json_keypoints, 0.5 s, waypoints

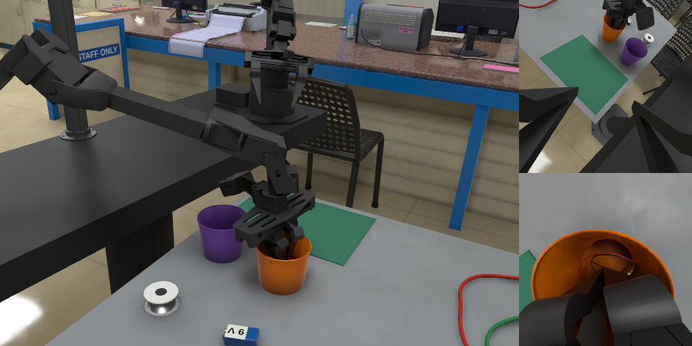R 494 -105 37, 7 8 -99, -12 -99 -9, 0. L 290 158 209, 33 -53 -78, -78 -62 9, 66. Camera 855 -665 513, -53 73 -43, 80 60 3
{"right": {"points": [485.8, -115.2, 156.4, 495.2, -95.5, 38.0, 492.8, -115.3, 36.2]}, "left": {"points": [250.5, 221.8, 302.9, 256.6, 131.8, 212.8, 323.6, 185.1, 205.1]}}

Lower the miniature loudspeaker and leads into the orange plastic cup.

{"right": {"points": [485.2, -115.9, 155.7, 491.4, -96.9, 37.0, 493.7, -116.7, 35.6]}, "left": {"points": [250.2, 221.8, 303.0, 256.3, 131.9, 212.9, 323.4, 185.2, 205.3]}}
